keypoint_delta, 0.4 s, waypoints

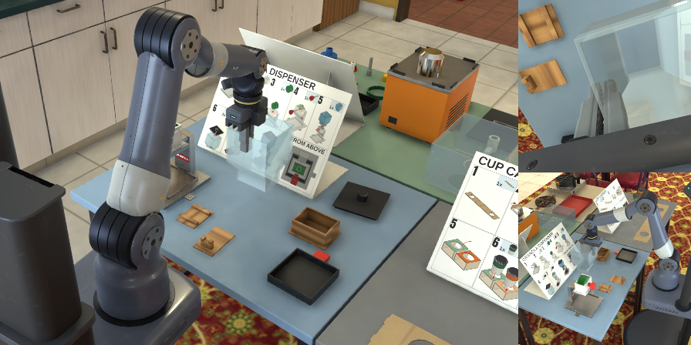R -1 797 1268, 0 100 -1, 58 1 82, 3. Base. Camera 991, 2 57 82, 100 -4 0

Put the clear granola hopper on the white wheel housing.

R408374517502500505497499498 B500500500
